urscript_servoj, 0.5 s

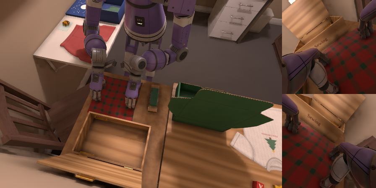R joints 15 24 -25 124 -1 -74 34, 390 -138 794, 1 0 -100, 100 2 1, 75, tips 15 1 124, 21 92 126, 4 92 125, -12 92 122. L joints 22 13 -41 118 -16 -82 43, 387 37 794, 1 0 -100, -100 -2 -1, 74, tips 15 -2 124, 21 -92 126, 4 -91 125, -12 -92 122. Torso joints 461. Base. Camera 733 158 1527, -47 -8 -88, -24 97 3
servoj([0.2669, 0.4273, -0.4416, 2.1631, -0.0254, -1.2912, 0.5927]) # right
rq_move(55) # right
set_thumb([0.015, 0.001, 0.124]) # right
set_index([0.021, 0.092, 0.126]) # right
set_middle([0.004, 0.092, 0.125]) # right
set_ring([-0.012, 0.092, 0.122]) # right
servoj([0.3924, 0.2276, -0.7100, 2.0615, -0.2763, -1.4349, 0.7530]) # left
rq_move(58) # left
set_thumb([0.015, -0.002, 0.124]) # left
set_index([0.021, -0.092, 0.126]) # left
set_middle([0.004, -0.091, 0.125]) # left
set_ring([-0.012, -0.092, 0.122]) # left
set_torso([0.461])
set_base([0.000, 0.000, 0.0000])

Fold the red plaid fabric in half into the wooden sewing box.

servoj([0.2650, 0.4277, -0.4416, 2.1639, -0.0247, -1.2915, 0.5928]) # right
rq_move(117) # right
set_thumb([0.015, 0.010, 0.124]) # right
set_index([0.021, 0.084, 0.126]) # right
set_middle([0.004, 0.084, 0.125]) # right
set_ring([-0.012, 0.083, 0.122]) # right
servoj([0.3946, 0.2265, -0.7077, 2.0594, -0.2689, -1.4389, 0.7502]) # left
rq_move(120) # left
set_thumb([0.015, -0.009, 0.125]) # left
set_index([0.021, -0.084, 0.126]) # left
set_middle([0.004, -0.085, 0.125]) # left
set_ring([-0.012, -0.082, 0.122]) # left
